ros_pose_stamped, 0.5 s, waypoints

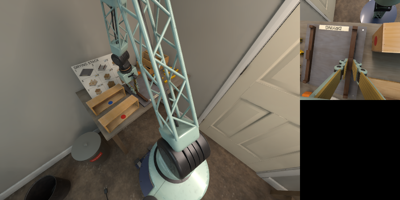R 596 -201 56, -3 -20 -98, 0 98 -20, 19. Base. Camera 36 156 690, 47 -45 -76, -69 -72 0
pose: {position: {x: 0.5960, y: -0.2013, z: 0.0560}, orientation: {x: -0.001, y: -0.995, z: 0.101, w: 0.015}}
gripper: {position: 0.0188}
base: {forward: 0.0000, left: 0.0000, turn_left: 0.000}

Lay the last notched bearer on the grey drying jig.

pose: {position: {x: 0.5987, y: -0.2009, z: 0.0504}, orientation: {x: -0.001, y: -0.995, z: 0.098, w: 0.005}}
gripper: {position: 0.0093}
